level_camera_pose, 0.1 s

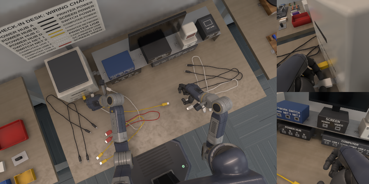R 224 1100 191, -44 88 -16, -34 0 94, 14, tips 17 26 107, 17 67 108, 6 44 74, -10 40 67, -21 39 60. L -258 1218 206, -19 91 38, 91 2 40, 5, tips 15 -33 106, 19 -60 109, 7 -46 62, -10 -43 56, -22 -41 51. Base. Camera 1996, 0 98 19, 100 0 0
R556775298456588484466500594014t500500500i500500500m500500500r500500500l500500500 L436805302481591538591502540005t500500500i500500500m500500500r500500500l500500500 B500500500

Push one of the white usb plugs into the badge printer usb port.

R556775298456588484466500594015 L436805302481591538592502540000t505473481i506527477
